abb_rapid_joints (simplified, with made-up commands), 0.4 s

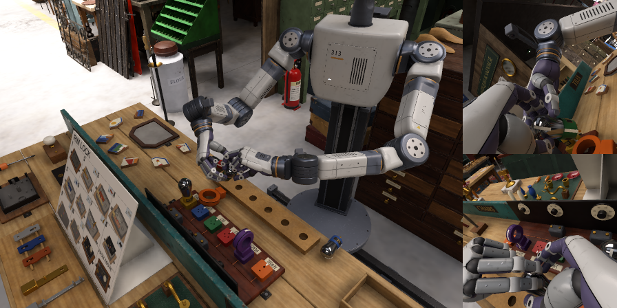R joints 35 27 -4 91 64 -80 42, 632 -205 152, -5 83 -56, 97 -9 -21, 41, tips 15 19 125, 24 75 125, 6 74 125, -10 43 56, -22 42 51. L joints 60 6 -60 63 118 -35 -78, 632 -191 153, 25 -69 -68, 1 70 -71, 31, tips 15 -23 125, 24 -69 126, 6 -69 125, -10 -41 57, -22 -41 52. Torso joints 706. Base. Camera 1260 206 794, -67 -42 -61, -49 87 -6
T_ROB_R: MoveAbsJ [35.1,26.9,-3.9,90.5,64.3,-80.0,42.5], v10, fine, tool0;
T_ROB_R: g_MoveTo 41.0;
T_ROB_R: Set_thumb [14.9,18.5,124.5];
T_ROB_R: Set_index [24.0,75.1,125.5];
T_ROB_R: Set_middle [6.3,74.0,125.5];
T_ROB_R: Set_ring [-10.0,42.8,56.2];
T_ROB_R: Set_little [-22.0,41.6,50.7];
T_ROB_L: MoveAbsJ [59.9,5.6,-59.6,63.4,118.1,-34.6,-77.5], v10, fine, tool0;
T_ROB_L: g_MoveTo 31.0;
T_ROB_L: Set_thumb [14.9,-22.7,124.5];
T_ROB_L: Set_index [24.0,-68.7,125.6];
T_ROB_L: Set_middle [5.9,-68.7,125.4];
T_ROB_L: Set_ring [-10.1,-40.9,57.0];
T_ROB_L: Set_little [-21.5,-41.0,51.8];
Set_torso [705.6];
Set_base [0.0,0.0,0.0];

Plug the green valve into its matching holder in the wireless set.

T_ROB_R: MoveAbsJ [37.0,30.2,-4.1,90.8,65.2,-81.2,35.9], v80, fine, tool0;
T_ROB_R: g_MoveTo 48.2;
T_ROB_R: Set_thumb [15.2,15.6,124.6];
T_ROB_R: Set_index [24.0,78.2,125.4];
T_ROB_R: Set_middle [6.2,79.5,125.5];
T_ROB_R: Set_ring [-9.9,40.6,60.6];
T_ROB_R: Set_little [-20.8,39.1,58.2];
T_ROB_L: MoveAbsJ [59.9,5.7,-59.6,63.6,118.0,-34.6,-77.5], v10, fine, tool0;
T_ROB_L: g_MoveTo 16.5;
T_ROB_L: Set_thumb [16.1,-37.8,121.4];
T_ROB_L: Set_index [22.8,-60.2,123.6];
T_ROB_L: Set_middle [5.9,-61.4,123.3];
T_ROB_L: Set_ring [-10.0,-43.3,55.6];
T_ROB_L: Set_little [-21.0,-40.7,51.8];
Set_base [0.1,0.2,0.0];
